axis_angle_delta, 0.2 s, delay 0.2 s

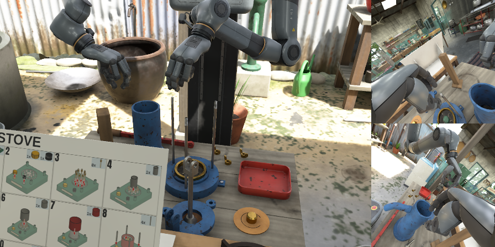R 403 -238 253, 5 24 -97, 20 95 25, 23, tips 17 27 124, 25 67 124, 6 66 124, -13 40 66. L 464 -44 296, 11 -17 -98, -94 29 -15, 27, tips 17 -25 124, 25 -68 125, 6 -68 124, -13 -40 67. Base. Camera 1312 126 685, -85 -15 -51, -17 98 0

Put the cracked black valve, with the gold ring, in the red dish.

right gripper: 2.3; thumb: 0.0 0.0 0.0; index: 0.0 0.0 0.0; middle: 0.0 0.0 0.0; ring: 0.0 0.0 0.0
left position: 2.6 2.5 0.4; rotation: 0.25 0.21 0.94 17.4; gripper: 2.7; thumb: 0.0 0.0 0.0; index: 0.0 0.0 0.0; middle: 0.0 0.0 0.0; ring: 0.0 0.0 0.0
base: 0.0 0.0 0.0
